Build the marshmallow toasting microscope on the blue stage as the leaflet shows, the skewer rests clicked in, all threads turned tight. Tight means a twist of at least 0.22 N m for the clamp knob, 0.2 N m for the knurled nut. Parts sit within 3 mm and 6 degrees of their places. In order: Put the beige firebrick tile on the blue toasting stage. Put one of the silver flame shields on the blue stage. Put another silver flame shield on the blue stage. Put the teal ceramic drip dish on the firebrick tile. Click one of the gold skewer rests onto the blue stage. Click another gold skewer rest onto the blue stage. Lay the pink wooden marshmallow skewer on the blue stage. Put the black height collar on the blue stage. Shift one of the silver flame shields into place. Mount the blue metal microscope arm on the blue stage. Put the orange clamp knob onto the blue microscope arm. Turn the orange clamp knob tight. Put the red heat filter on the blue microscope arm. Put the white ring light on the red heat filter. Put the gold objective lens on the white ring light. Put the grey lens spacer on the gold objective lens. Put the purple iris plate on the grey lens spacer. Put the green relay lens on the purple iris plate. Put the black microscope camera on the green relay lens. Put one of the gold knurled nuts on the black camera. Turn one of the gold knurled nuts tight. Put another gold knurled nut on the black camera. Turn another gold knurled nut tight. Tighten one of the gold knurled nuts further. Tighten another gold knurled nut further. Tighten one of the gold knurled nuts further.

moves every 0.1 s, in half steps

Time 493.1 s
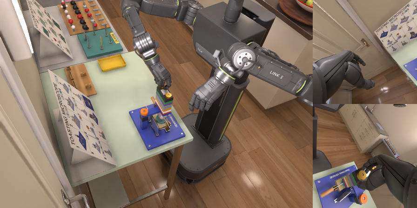C549 R520697446497600501585503448030t512518604i520561605m506561605r491534555l482533550e484647529 L547654382500600500584500554033t513492605i512430605m505463562r491466556l482468550e637636384

R506496502499426494500
hold
hold
hold
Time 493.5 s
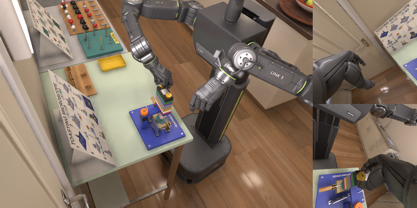C549 R521697446499600500595501469030t512518604i520561605m506561605r491534555l482533550e484651523 L547654381500600500584500554033t513492605i512430605m505463562r491466556l482468550e637636384

hold
R501500503t500501500m500499500
Rt500505500i500495500m500495500
R501502503
R501502506500502500500t500505500i500495500m500495500
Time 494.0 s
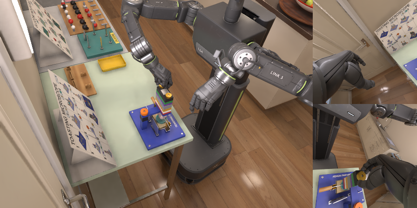C549 R521697446499600500595501469023t512521605i520557605m506557605r491534555l482533550e484651523 L547654381500600500584500554033t513492605i512430605m505463562r491466556l482467550e637636384

Rt501500500i499495500m500495500
Ri499500500m500497500
R500502504500510500500t501506498i499498499m499498498
R500502504500544500500t501513497i499496499m499496498r500500498l500500498e498480534
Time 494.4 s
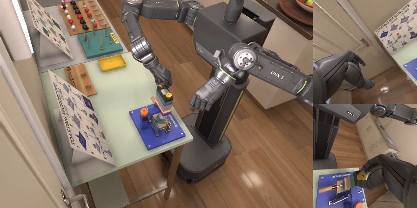C549 R521697446499600500595501467021t512521604i520555605m505554605r491534555l482533550e484651524 L547654381500600500584500554033t513492605i512430605m505463562r491466556l482468550e637636384

R500502504500584500500i500495499l501500498
R500500504500614500500m500495499r500500498e508430566
R501498503498628499500t502511497i499493498m500494498r500500498l501501498
R501498503497628498500t502513497m500493498r500500498
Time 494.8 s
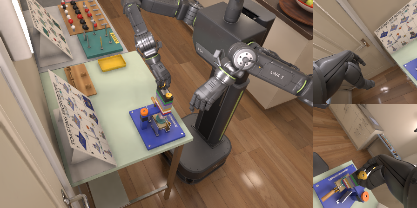C549 R520697446499600502566502425019t512524604i520555605m505555605r491534553l483533548e485642532 L547654382500600500584500554033t513492605i512430605m505463562r491466556l482467550e637636384

R502498504497622498500t502513496i498492498m500492497r500500498l500500498e563362513
R502498504497616498500m500493497r500500498l500500498e564378493
R502498504498614499500i499493498r500500498e555410476
R502498504498616499500r500500498l500500498
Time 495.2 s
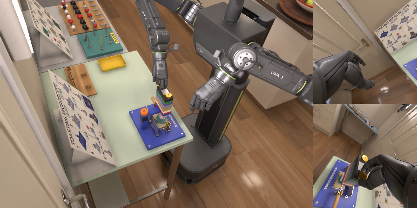C549 R521697447500600502506502400019t512524604i520555605m505555605r492534550l482533545e494623533 L547654381500600500584500554033t513492605i512430605m505463562r491466556l482468550e637636384

R501498503497624501500
R501498503496630502500r500501498l500501498e548460419
R501498503498636503500
R501498503500638504500e571462391
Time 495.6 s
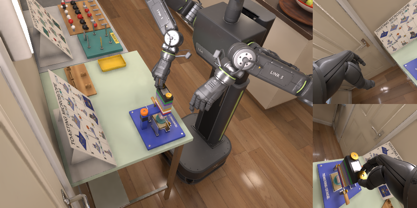C549 R521697447501600501441502419019t512524604i520555605m505555605r492535548l482534543e501616523 L547654382500600500584500554033t513492605i512430605m505463562r491466556l482467550e637636384

R501498503500638504500e584464390
R501498503501626503500e589466400
R501498503501588503500r500501499l500501500
hold
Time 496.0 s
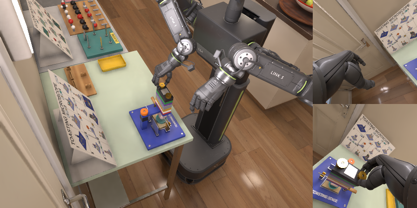C549 R521697446501600500403501474019t512523604i520555605m505554605r492535547l482535543e513611508 L547654381500600500584500554033t513492605i512430605m505463562r491466556l482468550e637636384

hold
hold
hold
hold
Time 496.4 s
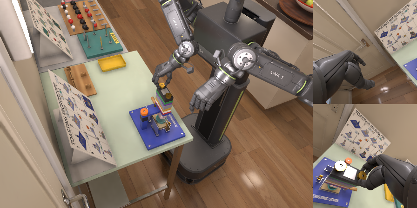C549 R521697446500600500402500482019t512523604i520555605m505554605r492536547l482535543e515610506 L547654382500600500584500554033t513492605i512430605m505463562r491466556l482467550e637636384

Rt501509498i499496499m500496499
R501498503500494500500t500502500i500499500m500499500
R501498503500458500500t500499500i500501500m500501500
R502498504500416500500t500499500i500501500m500501500e446516560
R502498504498384499500t500498500i500502500m500502500
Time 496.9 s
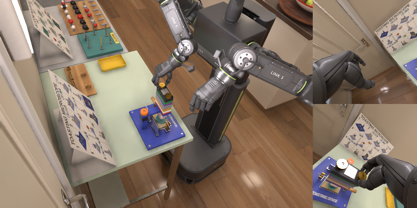C549 R521697446500600501406501465022t512521604i520556605m505556605r492536547l482535543e512611510 L547654381500600500584500554033t513492605i512430605m505463562r491466556l482467550e637636384

R501498506498370499500t500498500i500503500m500502500
R500498504498366499500t500497500i500503500m500503500
R501498506498364499500t500499500i500503500r500500501l500500501
R501498503498368499500t500499500m500502500r500499503l500498502e447544585
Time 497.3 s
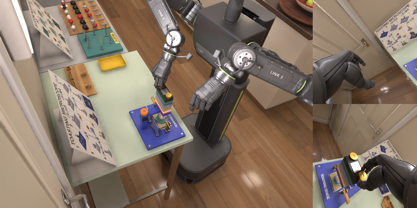C549 R521697447501600502453502412028t512519604i520559605m505559605r492536547l481535543e499617525 L547654382500600500584500554033t513492605i512430605m505463562r491466556l482468550e637636384

R501498503496372500500l501498505
R499498502496378500500t501500500m500501500r500497503e446576549
R497498501495380497500r500498503
R497498501497378498500
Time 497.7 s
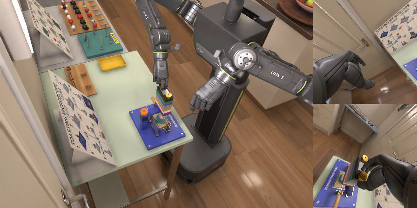C549 R521697447499600502519502402029t512518604i520560605m505560605r492533551l482533548e491627534 L547654382500600500584500554033t513492605i512430605m505463562r491466556l482467550e637636384

R497498501498372496500r500500502l500500501
R501498503498366496500l500500501e465616459
R503498502499362494500r500500501l500500501
R506496502499380494500r500500501l500500501
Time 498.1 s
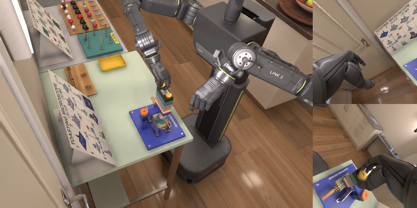C549 R520697447498600501578502438029t513518604i520560605m505560605r492533553l482533549e484646530 L547654382500600500584500554033t513492605i512430605m505463562r491466556l482467550e637636384

R506496502499418494500
Rr500501501
hold
Rr500501501
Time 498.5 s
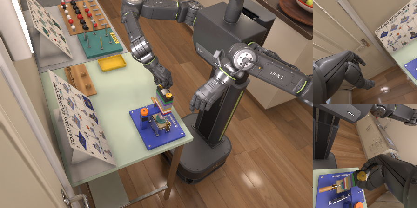C549 R521697446500600500595500469029t513518604i520560605m505560605r492533554l482533550e484651524 L547654381500600500584500554033t513492605i512430605m505463562r491466556l482467550e637636384

Rr500500501
R501500503
Rt500504500i500495500m500495500
hold
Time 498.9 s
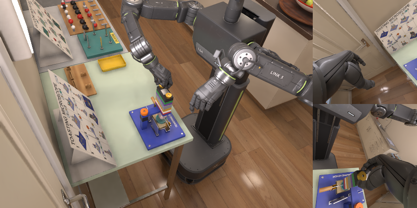C549 R521697446500600500595500469025t513520604i520558605m505558605r492533555l482533550e484652524 L547654381500600500584500554033t513492605i512430605m505463562r491466556l482468550e637636384

Rt500504500i500495500m500495500
R501500503500502500500t500504500i500495500m500495500
Rt500501500i499499500m500499500
Rt501507498i499497499m500497498r500500499
R501500503500522500500t501513496i499494498m500494497r500500497l500500498e500488512
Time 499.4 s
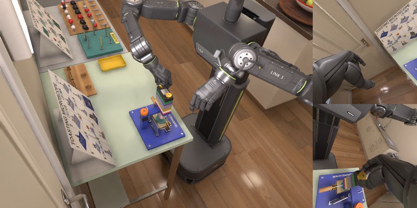C549 R521697446500600500595500468021t513522604i520555606m505555605r492533555l482533550e484652524 L547654382500600500584500554033t513492605i512430605m505463562r491466556l482468550e637636384

R501500503500560500500t501515496i499493498m500493497l501500498
R501500503500598500500i499492498m500493498e502448560
R500500504500622500500r500500498l501501498
R501498503498630499500r500500498l500500498e528394553
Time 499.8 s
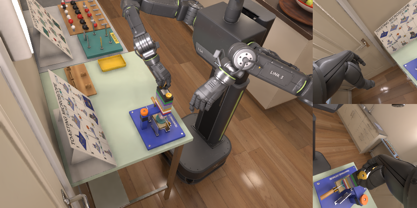C549 R521697446499600501573502432019t512523604i521555605m506555605r492533552l483533547e484645531 L547654382500600500584500554033t513492605i512430605m505463562r491466556l482468550e637636384

R501498503498628499500r500500498l500500498
R501498503498624499500t502514496m499492497r500500498l500500498
R501500506498620499500e556394486
R502500504498618499500
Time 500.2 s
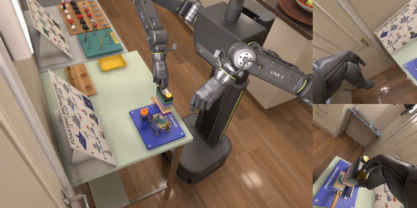C549 R521697446500600502513502401019t513523604i521554605m505555605r492533549l482534545e492625534 L547654382500600500584500554033t513492605i512430605m505463562r491466556l482467550e637636384

R501500503497624501500r500501498l500501498
R501500503496630502500
R501498503498636503500e553462408
R501498503498638503500
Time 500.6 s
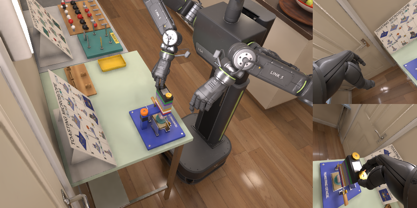C549 R521697446501600501448502415018t513523604i521554605m505555605r492534548l482535543e499618525 L547654381500600500584500554033t513492605i512430605m505463562r491466556l482467550e637636384

R501498503501638503500r499501500e579460389
R501498503501636503500e591460392
R501498503501604503500
R502498504501564503500
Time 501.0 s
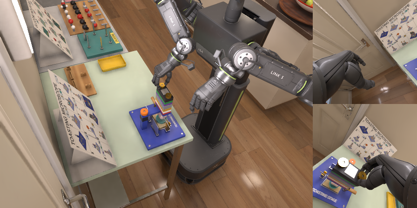C549 R521697446501600500405501470019t513523604i521554605m505554605r491535548l482535543e511612509 L547654381500600500584500554033t513492605i512430605m505463562r491466556l482468550e637636384

Rm500494498r500501499
hold
hold
hold
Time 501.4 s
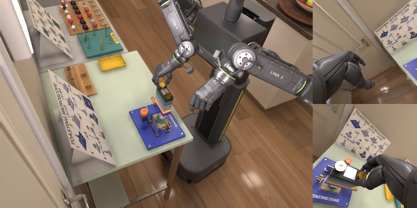C549 R521697446501600500402501482019t512523604i521554605m505554605r492536547l482535543e513611506 L547654382500600500584500554033t513492605i512430605m505463562r491466556l482468550e637636384

Rt502513497i498494498m500495498
R501498503500492500500t501505499i499497499m500498499
R500498504500458500500t500499500i501500500m500501500e484498530
R500498504500416500500t500499500i500501500
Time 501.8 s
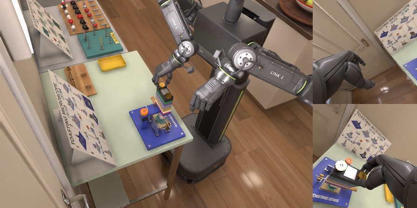C549 R521697446500600501403501477020t513522604i521555605m505555605r492536547l482535543e513611507 L547654381500600500584500554033t513492605i512430605m505463562r491466556l482468550e637636384

R500498504498386499500t500498500i500502500m500502500e420532589
R501498506498370499500t500498500i500503500m500502500
R500498504498364499500t500496500i500504500m500504500
R500498504498362499500t500497500
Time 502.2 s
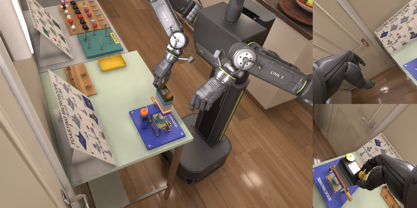C549 R521697447501600502437502422026t513519604i521558606m505558605r492536547l482535543e501616522 L547654382500600500584500554033t513492605i512430605m505463562r491466556l482467550e637636384

R501498503498366499500t500499500i500503500r500498502l500498502e448546586
R501498503497370498500m500501500r500498505l500499505
R500498500494372498500i500501500r500499505l500499504e445586550
R498498499495374497500
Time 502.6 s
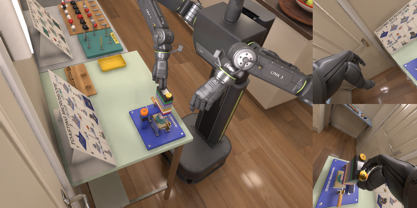C549 R521697447500600503504503400030t513518604i521561605m505560605r492534551l482533547e493625533 L547654382500600500584500554033t513492605i512430605m505463562r491466556l482468550e637636384

R498498499495372497500l500500501
R497498501496368495500r500500502l500500501
R501498503496364495500
R502498504499362494500r500500502l501500501e487582430
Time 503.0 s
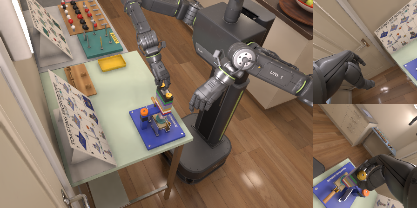C549 R520697447498600502568502426030t513518604i520561605m505560605r492534553l481533548e484644532 L546654382500600500584500554033t513492605i512430605m505463562r491466556l482467550e637636384

R505496503499386494500l501500501
R506496502499426494500
Rr500500501l500500501
hold
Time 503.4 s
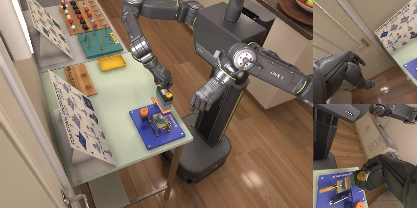C549 R521697446500600500595500467030t513518604i520561605m505560605r492534555l482533549e484651524 L547654381500600500584500554033t513492605i512430605m505463562r491466556l482467550e637636384

hold
Rl500500501
Ri499499500m500499500
R501500503t500505500i499494500m500495500
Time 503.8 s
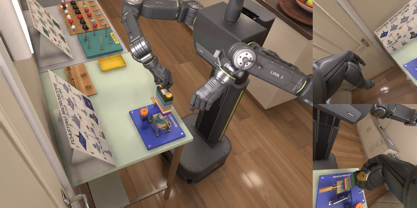C549 R521697446500600500595500469030t513518604i520561605m505560605r492534555l482533550e484651523 L547654382500600500584500554033t513492605i512430605m505463562r491466556l482467550e637636384

hold
Rt500505500i500494500m500495500
R501500503500502500500t500499500i500499500m500495500
R501502503t500501500i500498500m500499500
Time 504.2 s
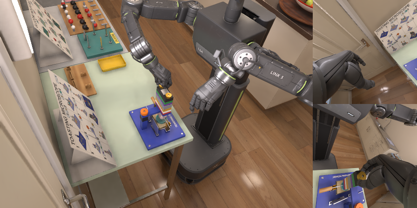C549 R521697446500600501595500468022t513521605i520556606m505555606r492534555l482533550e484651523 L547654381500600500584500554033t513492605i512430605m505463562r491466556l482467550e637636384

R500502504499504502500t500508498i500496498m500497498r500500499l500500499
R500502504499528502500t501514496i499493498m500495497r500500497l501500498e498486522
R498500503499568502500t501516495i499492497m500494497
R501500503500604500500t502514496i499493498m500493498l501500498e503442566
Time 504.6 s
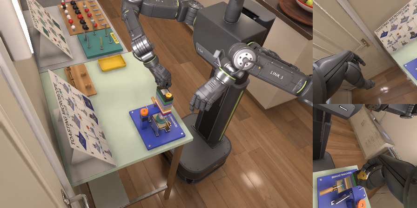C549 R521697446499600501587501450019t512524604i520555605m505555605r492534553l482533548e484649526 L547654381500600500584500554033t513492605i512430605m505463562r491466556l482467550e637636384

R500500504500626500500i499492498r500500498l500500498
R501498503498630499500r500500498
R501498503497624498500r500500498l500500498e553368524
R501498503497618498500e565368498
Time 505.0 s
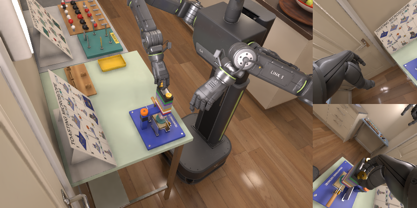C549 R521697446499600501534501406018t513523604i521554605m505554605r492534551l482533546e488634534 L547654382500600500584500554033t513492605i512430605m505463562r491466556l482467550e637636384

R501498506498614499500r500500498l500501498e557398484
R501500506498614499500
R501500503497620501500
R501500503496628502500t503513497m500493497r500501498l500501498
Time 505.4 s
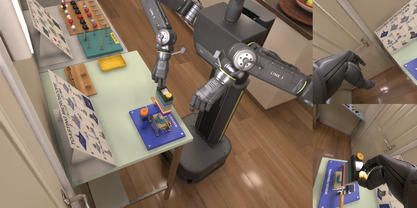C549 R521697447501600502473502404019t512523604i521554605m505555605r492534549l482534544e496620531 L547654381500600500584500554033t513492605i512430605m505463562r491466556l482468550e637636384

R501500503496634502500e551462407
R501500503498638503500
R501498503499638502500e579462389
R501498503501636503500t504514496r500501500e589464393
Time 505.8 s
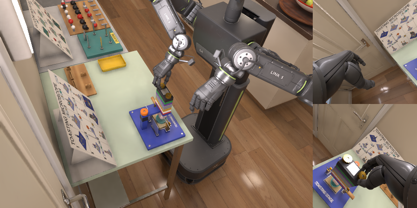C549 R521697446501600500415501448019t513523604i521554605m505554605r492535547l482535543e504614516 L547654382500600500584500554033t513492605i512430605m505463562r491466556l482468550e637636384

R502498504501604503500e578472417
R502498504501564503500
hold
hold
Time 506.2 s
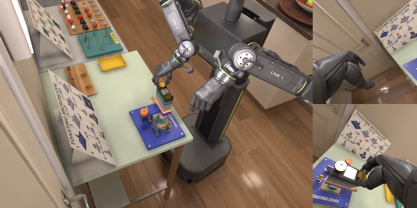C549 R521697446500600500402500481019t513523604i521554605m505554605r492536547l482535543e514611507 L547654381500600500584500554033t513492605i512430605m505463562r491466556l482467550e637636384

hold
hold
Rt503513496i498494498m500495498
R501496503500492500500t501505499i499498499m500498499
R500496504500458500500t500499500i500501500m500501500
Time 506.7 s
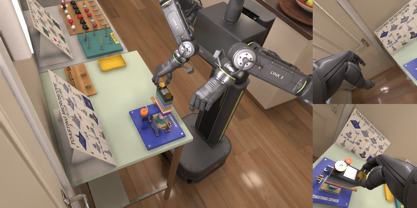C549 R521697446500600500402500481020t513522604i520555605m506555605r492536547l482535543e514611506 L547654381500600500584500554033t513492605i512430605m505463562r491466556l482467550e637636384

R500496504500418500500t500499500e444516562
R500498504500386500500t500498500i500501500m500501500e417536587
R500498504500370500500t500498500i500502500m500502500
R500500504498364499500t500496500i500504500m500504500e420550605
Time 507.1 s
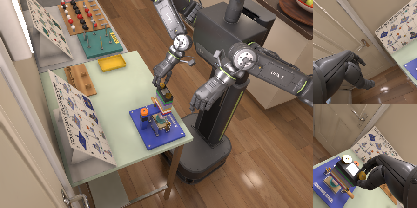C549 R521697446500600501424501435024t513520604i521556605m505557605r492536547l482535543e504614518 L547654382500600500584500554033t513492605i512430605m505463562r491466556l482467550e637636384

R500498504498364499500t500497500
R502498504498368499500t500499500i500503500r500500501l500499503
R502498504498372499500m500501500r500499505
R499498502496376500500l500499505
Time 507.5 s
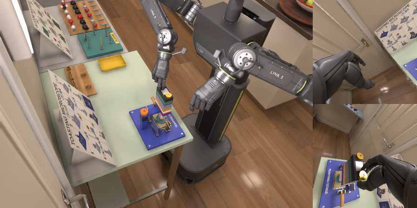C549 R521697447500600503486503401030t513518604i520560605m505560605r492535549l482534545e495621531 L547654382500600500584500554033t513492605i512430605m505463562r491466556l482468550e637636384

R498496499495376497500r500499502
R498498499495374497500r500500502l501499502
R497498501498368496500l501499502
R501498503498364496500l500500501
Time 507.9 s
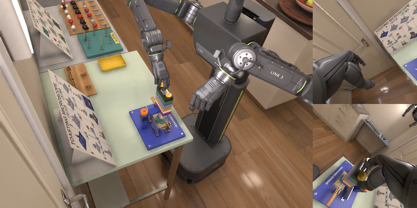C549 R520697447498600502552503414030t513518604i520560605m505560605r492534553l482533549e486638534 L547654382500600500584500554033t513492605i512430605m505463562r491466556l482467550e637636384

R503496502499360494500r500500502l500500501e482598432
R505496503497382493500i499500500
R506496502499422494500
Rr500499501
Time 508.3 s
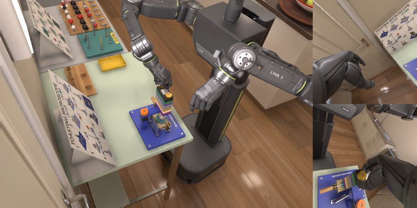C549 R520697447499600500593501463030t513518604i520560605m505560605r492534555l482533550e484650525 L547654381500600500584500554033t513492605i512430605m505463562r491466556l482468550e637636384

hold
hold
hold
hold
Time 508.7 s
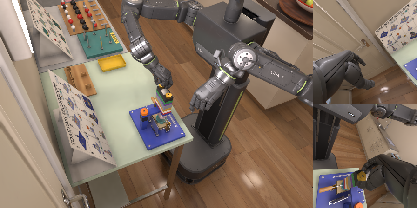C549 R521697447500600500595500469030t513518604i520560605m505560605r492533555l482533550e484651524 L547654382500600500584500554033t513492605i512430605m505463562r491466556l482467550e637636384

hold
R501500503
hold
R501502503
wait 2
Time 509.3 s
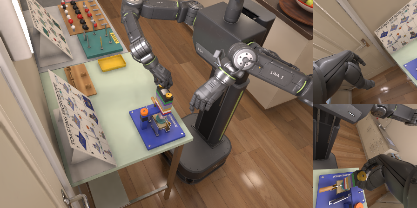C549 R521697446500600500595500469030t513518604i520560605m505560605r492533555l482533550e484651523 L547654382500600500584500554033t513492605i512430605m505463562r491466556l482467550e637636384

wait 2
Rt500505500i500495500m500495500
hold
R500500504498502499500t500505500i500495500m500495500
Rt500502500i500495500m500495500
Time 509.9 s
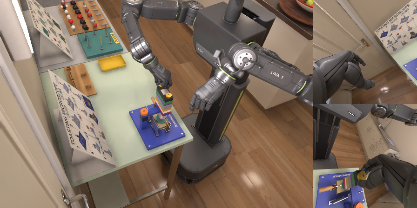C549 R521697446500600500595500469022t513521605i520556605m505556605r492533555l482533550e484651524 L547654381500600500584500554033t513492605i512430605m505463562r491466556l482467550e637636384

Rt500504499i500498499m500498499
R500500504500510500500t501513496i499494498m500494497r500501498l500500499
R498500503500544500500t502522493i499490497m499491496r500500497l500500498e498482529
R498500503500584500500t503523492i499489497m499489496l501500498
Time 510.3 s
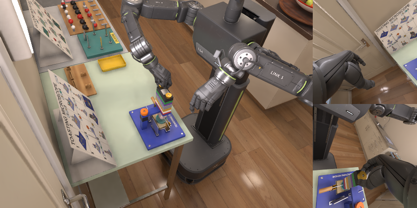C549 R520698446500600500593500463019t512524604i520555605m505555605r492534554l482533549e484651525 L547654381500600500584500554033t513492605i512430605m505463562r491466556l482468550e637636384

R501500503500614500500i498488496m499488495r500500498l501501498e507432568
R501500503500628500500r500500498l501501498
R502498504498630499500t506521492i497487496r500500498l500500498
R501498503497626498500i498488496m500489496r499500498l500500498
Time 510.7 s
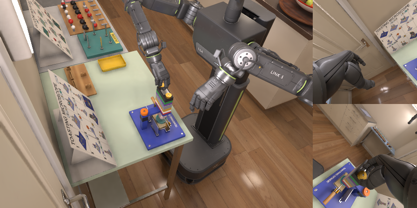C549 R520698447499600501551502414017t510525604i520555605m504554604r492534551l483534546e486638534 L547654382500600500584500554033t513492605i512430605m505463562r491466556l482467550e637636384

R502498504497622498500e555388495
R501498503497618498500t508518494i498491497m500492497r500500498l500500498
R501498503498622499500m500491497r500501498
R497498501497628501500t509520493i497491497m500489495l500501499
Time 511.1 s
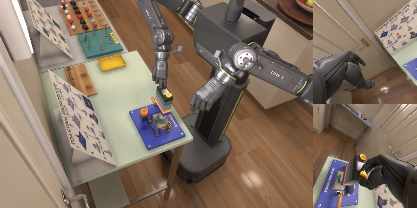C549 R521698447500600502488502401017t509525604i521553604m505555605r492534549l482534544e494623532 L547654381500600500584500554033t513492605i512430605m505463562r491466556l482467550e637636384

R497498501497634501500t509522492i497490497m500487495r500501499l500501499
R497498501496638502500r500501499e559458398
R499498502499640502500t509522492l500501499e575456389
R499498502501640503500t510523492r500501499e597448386
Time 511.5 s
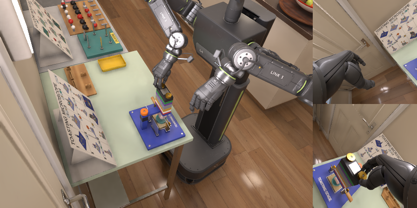C549 R521698447501600500425501434018t509524604i520554605m506554605r492535547l482535543e502617518 L547654382500600500584500554033t513492605i512430605m505463562r491466556l482468550e637636384

R501498503501620503500e604450402
R504498500501580503500t512523491i498488496m499492496
R506498499499542502500
Rt514522491m500496498
